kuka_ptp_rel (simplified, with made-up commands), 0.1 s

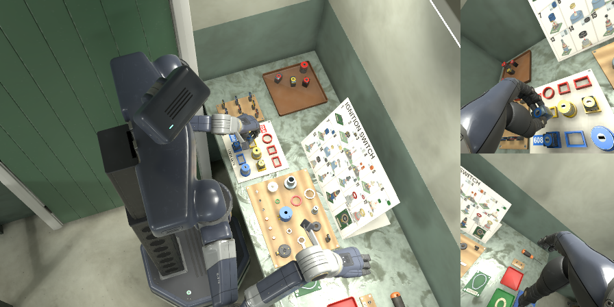R joints 92 80 -47 103 85 -97 5, 380 -446 445, 0 0 -100, 100 0 0, 96, tips 15 -12 123, 21 106 124, 4 106 125, -13 107 122, -28 104 102. L joints -20 -26 -5 125 -29 -72 46, 322 168 107, 0 0 -100, -94 -34 -1, 14, tips 15 -30 124, 24 -60 125, 5 -59 125, -10 -42 56, -22 -42 51. Torso joints 708. Base. Camera 23 -690 1838, 11 42 -90, 96 -29 -2

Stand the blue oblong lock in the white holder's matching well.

L: PTP_REL {A1 -1.73, A2 -2.80, A3 -0.45, A4 -0.70, A5 -0.08, A6 3.90, A7 -0.82}
L: GRIP(0.0)
